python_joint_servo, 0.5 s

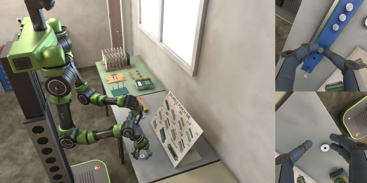R joints 19 -12 119 -9 -67 -167, 422 -357 891, 0 0 -100, -85 52 0, 38, tips 0 -28 145, 12 27 146, -12 27 146. L joints -44 18 88 -37 -93 -117, 482 -81 911, -6 5 -100, 90 43 -3, 16, tips 0 12 145, 12 -13 145, -12 -31 147. Torso joints 688. Base. Camera 167 -1119 1935, 25 78 -57, 95 -32 -2
right.servo_j([0.336, -0.212, 2.069, -0.152, -1.173, -2.918])
right.gripper.move(0.038)
right.move_thumb(0.000, -0.028, 0.145)
right.move_index(0.012, 0.027, 0.146)
right.move_middle(-0.012, 0.027, 0.146)
left.servo_j([-0.773, 0.307, 1.529, -0.641, -1.620, -2.047])
left.gripper.move(0.016)
left.move_thumb(0.000, 0.012, 0.145)
left.move_index(0.012, -0.013, 0.145)
left.move_middle(-0.012, -0.031, 0.147)
torso.move(0.688)
base.move(0.000, 0.000, 0.000)

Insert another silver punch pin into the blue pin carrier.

left.servo_j([-0.744, 0.301, 1.613, -0.633, -1.655, -2.118])
left.gripper.move(0.043)
left.move_thumb(0.000, 0.028, 0.145)
left.move_index(0.012, -0.026, 0.146)
left.move_middle(-0.012, -0.037, 0.147)
